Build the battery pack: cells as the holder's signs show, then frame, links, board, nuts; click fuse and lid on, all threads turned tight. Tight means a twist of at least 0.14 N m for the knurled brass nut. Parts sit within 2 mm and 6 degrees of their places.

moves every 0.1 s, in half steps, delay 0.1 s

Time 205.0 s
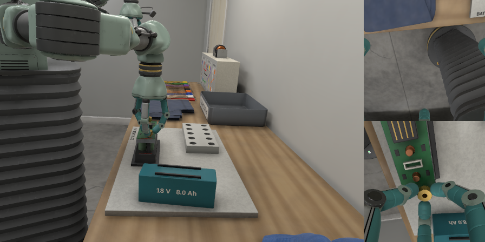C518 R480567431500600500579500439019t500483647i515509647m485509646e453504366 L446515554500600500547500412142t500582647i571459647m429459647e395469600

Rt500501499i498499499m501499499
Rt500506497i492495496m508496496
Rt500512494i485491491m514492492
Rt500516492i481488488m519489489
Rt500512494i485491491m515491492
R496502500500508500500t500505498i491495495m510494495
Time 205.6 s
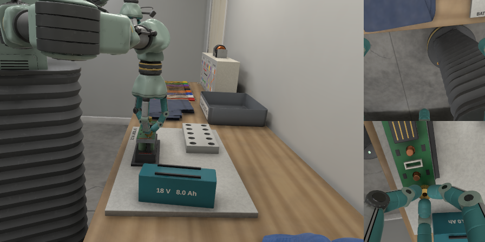C518 R480566431500600500579500439007t500491644i510506645m489506645e453504366 L446515554500600500547500412142t500582647i571459647m429459647e395469600

R496502502500546500500t500505497i489494494m511494494
R496502502500592500500t500506497i488494493m511493493
R496502502500624500500t500507496i487493492m512492492
R498502501500634500500t500508495i486493491m513492491
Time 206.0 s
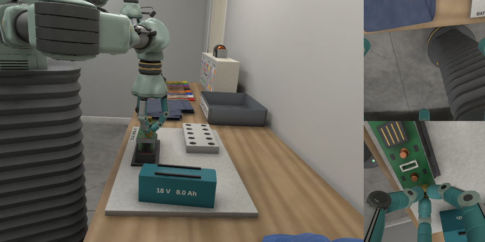C518 R480566431500600500562500421007t500491644i511506645m490507645e453504366 L446515554500600500547500412142t500582647i571459647m429459647e395469600

R498502501500634500500t500509495i485492491m514491491
R498502501500636500500e506500504
R498502501500636500500
R498502501500636500500
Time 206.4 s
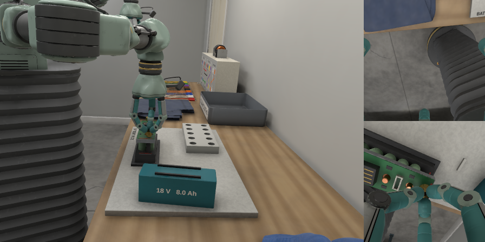C518 R480566431500600500483500401007t500491644i511505645m490507645e453504366 L446515554500600500547500412142t500582647i571459647m429459647e395469600

R498502501500636500500
R498502501500636500500
R498502501500636500500
R498502501500636500500
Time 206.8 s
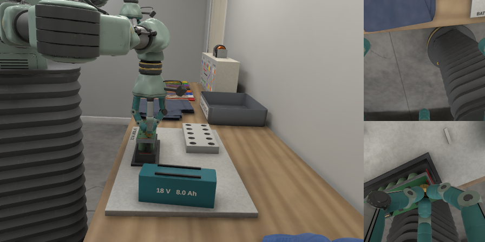C518 R480566431500600500415500448007t500491644i511505645m490507645e453505366 L446515554500600500547500412142t500582647i571459647m429459647e395469600

R498502501500636500500
R498502501500636500500e504498503 Le501500497
R497502499500636500500
R497502499500636500500
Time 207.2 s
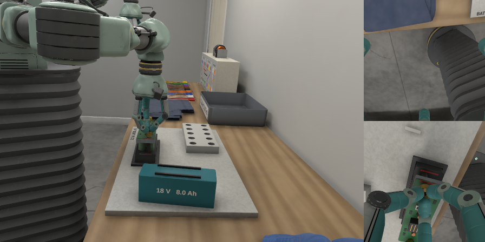C518 R480566431500600500404500529007t500491644i511505645m490507645e453505366 L446515554500600500547500412142t500582647i571459647m429459647e395469600

R497502499500636500500
R497502499500636500500
R496502500500636500500
R496502500500636500500
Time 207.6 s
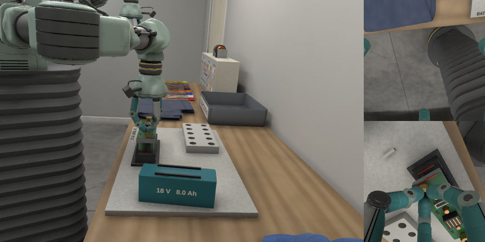C518 R480566431500600500458500591006t500491644i511505645m490506645e453505366 L446515554500600500547500412142t500582647i571459647m429459647e395469600

R496502500500636500500
R496502500500628500500i485492490m515491490
R496502500500588500500
hold
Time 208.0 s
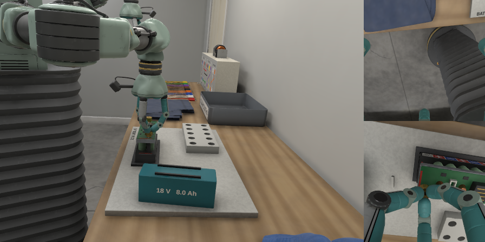C518 R480566431500600500540500592006t500491644i511505645m489506645e453506366 L446515554500600500547500412142t500582647i571459647m429459647e395469600

R497502499500512500500
hold
hold
R496496500
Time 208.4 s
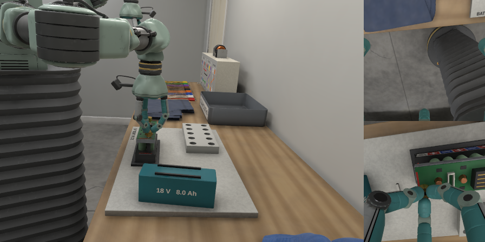C518 R480566431500600500556500583006t500491644i511505645m489506645e453506366 L446515554500600500547500412142t500582647i571459647m429459647e395469600

R496490500500492500500t500505497i490495494m510494494
R497488499500452500500t500497501i499500499m501499499
R498488501500404500500t500491502i505504501m495503501e505492502
R498490501500372500500t500490503i506504502m494504502e505492502
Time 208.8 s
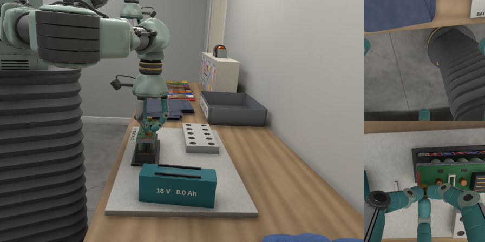C518 R480566431500600500542500591007t500490644i511506645m490506644e453506366 L446515554500600500547500412142t500582647i571459647m429459647e395469600

R496496502500362500500t500493502e506494504
R496500502500360500500
R498498501500360500500
R498496501500360500500
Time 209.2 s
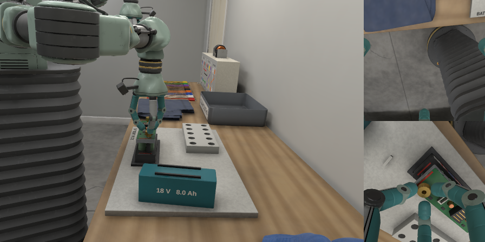C518 R480565431500600500458500591022t500481647i516510647m484510647e453505366 L446515554500600500547500412142t500582647i571459647m429459647e395469600

R498496501500362500500
R496498502499360498500
R496498502499360498500
R496496502500360500500
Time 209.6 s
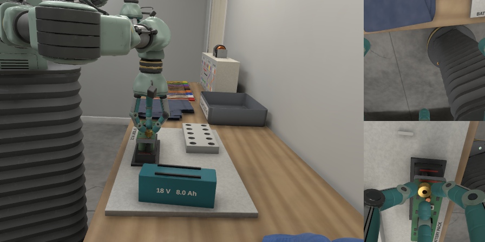C518 R480565431500600500403500526022t500481647i516510647m484510647e453505366 L446515554500600500547500412142t500582647i571459647m429459647e395469600

R498496501500362500500
R498496501500360500500e504492503 Le503502496
R496498502500360500500
R496496502500360500500
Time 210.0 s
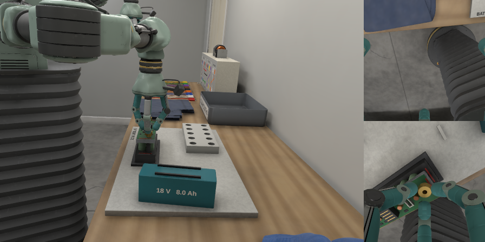C518 R481565431500600500418500442022t500481647i516510647m484510647e453505366 L446515554500600500547500412142t500582647i571459647m429459647e395469600

R496496502500362500500
R496498500500360500500
R496498500500360500500
R496498500500360500500
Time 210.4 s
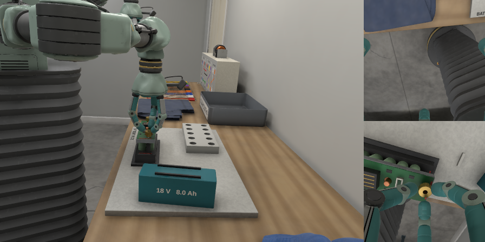C518 R480565431500600500492500400022t500481647i516510647m484510647e454504366 L446514554500600500547500412142t500582647i571459647m429459647e395469600

R498496501500362500500
R498496501500360500500
R498496501500360500500e504492503
R496498500500360500500
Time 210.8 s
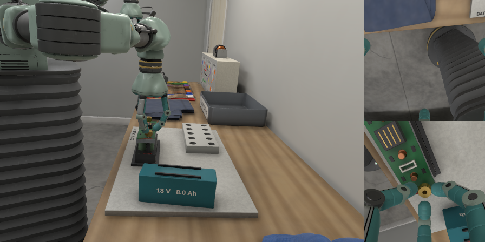C518 R480565431500600500572500431022t500481647i516510647m484510647e453504366 L446515554500600500547500412142t500582647i571459647m429459647e395469600

R497496499500360500500
R497498499500360500500
R497498499500368500500
R496502502500410500500
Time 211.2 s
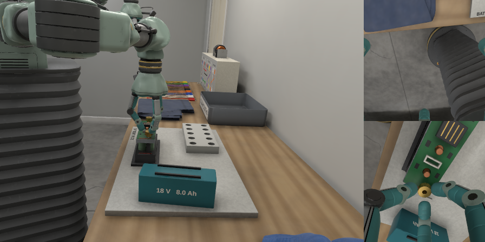C518 R480565431500600500599500511022t500481647i516510647m484510647e453503366 L446515554500600500547500412142t500582647i571459647m429459647e395469600

R496506502500456500500t500505500i496498500m504498500
R496506502t500506500i495497500m504497500
R498504501t500506500m505497500
Ri495497500m501499500
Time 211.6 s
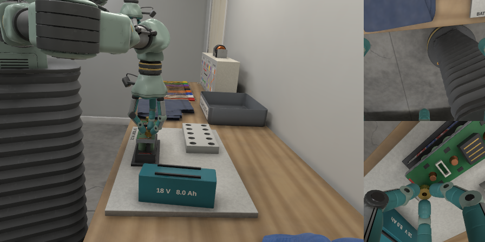C518 R480567431500600500592500540015t500485647i513508647m486508647e453503366 L446515554500600500547500412142t500582647i571459647m429459647e395469600

Rt500504498i495497497m505497497
Rt500506496i492496495m508495495
hold
Rt500506497i494497497m507496497
R497500499500508500500
R496502500500550500500
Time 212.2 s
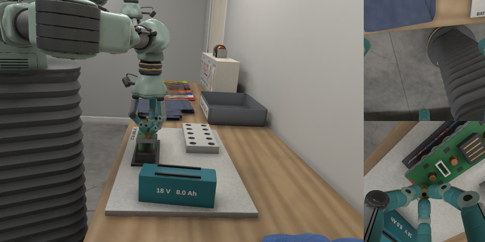C518 R480567431500600500592500540010t500487646i511506646m488507646e453503366 L446515554500600500547500412142t500582647i571459647m429459647e395469600

R496502500500598500500
R496504502500630500500i495497497m506497497
R496504502500640500500t500503499i493497496m507495496
R496504502500642500500
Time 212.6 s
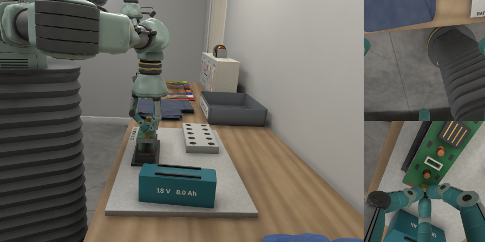C518 R480566431500600500600500493007t500491644i510505645m490507646e453503366 L446515554500600500547500412142t500582647i571459647m429459647e395469600

R496504502501644502500t500504498i491496495m509494495e504498504 Le501502497
R496504502501644502500t500505498i490495495
R496504502500642500500t500506497i489494494m511493494
R496504502500642500500i488494493m512492493
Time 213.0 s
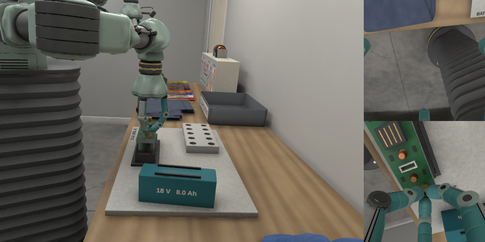C518 R480566431500600500558500418006t500491644i510505645m490507645e453503366 L446515554500600500547500412142t500582647i571459647m429459647e395469600

R496504502500642500500t500507496i487493492m513491492
R496504502501644502500t500508496i486492492
R496504502500642500500i485492491m514490491
R496504502500642500500t500510495i484491490m515489490
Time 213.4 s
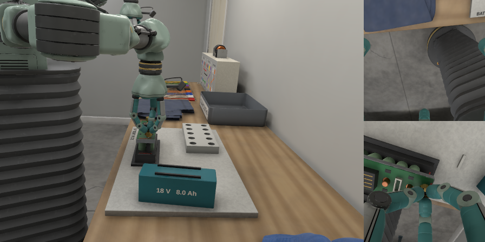C518 R480566431500600500474500404006t500491644i511505645m490507645e453504366 L446514554500600500547500412142t500582647i571459647m429459647e395469600

R496504502500642500500
R498504501501644502500
R498504501501644502500
R498504501500644500500e505500502
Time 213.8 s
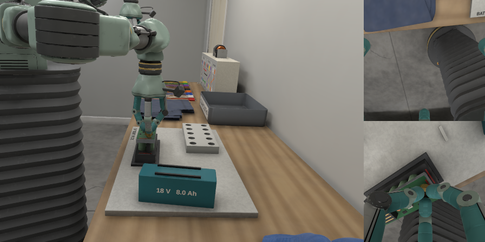C518 R480566431500600500409500459006t500491644i511505645m490507645e453505366 L446515554500600500547500412142t500582647i571459647m429459647e395469600

R496504502500642500500
R496504502500642500500
R498504501500642500500
R498504501500642500500
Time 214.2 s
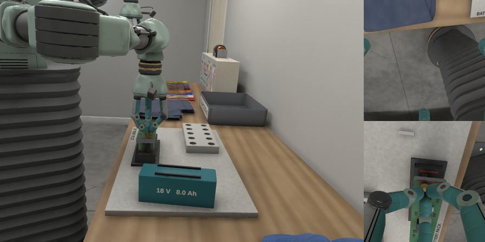C518 R480566431501600500411501545006t500491645i511505645m490507645e453505366 L446514554500600500547500412142t500582647i571459647m429459647e395469600

R498504501500644500500
R498504501500644500500
R496504500500644500500
R496504500502642499500e501498502 Le501500497
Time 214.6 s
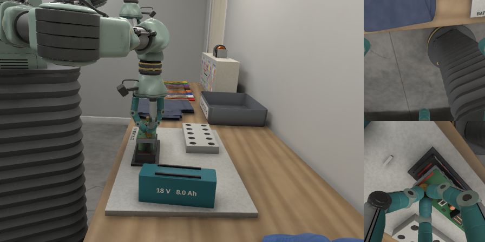C518 R480566431500600499479501598006t500491645i511505645m490507645e453506366 L446515554500600500547500412142t500582647i571459647m429459647e395469600

R496504500502634499500
R496504500501594502500
hold
R498504501500514500500
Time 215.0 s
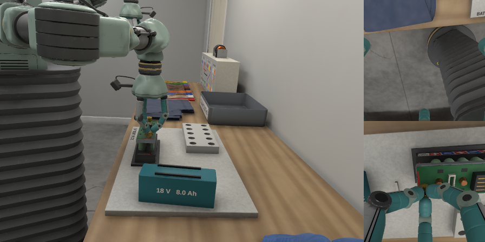C518 R480566431500600500555500583006t500491645i511505645m490507646e453506366 L446515554500600500547500412142t500582647i571459647m429459647e395469600

hold
hold
R496498500i483492489m515490489
R497492499500492500500t500506497i488495493m511492493
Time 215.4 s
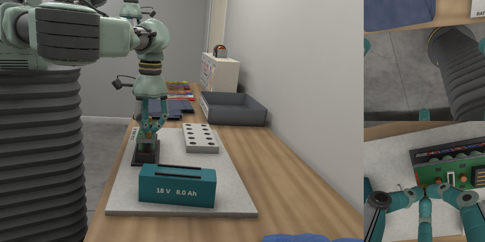C518 R480566431500600500560500580006t500491645i511505645m490507646e453506366 L446514554500600500547500412142t500582647i571459647m429459647e395469600

R498490501500452500500t500497500i498500498m501498498
R498490501500404500500t500491502i505504501m494502501
R496492500500372500500t500490502i506505501m493503501
R496494500500362500500i506504502
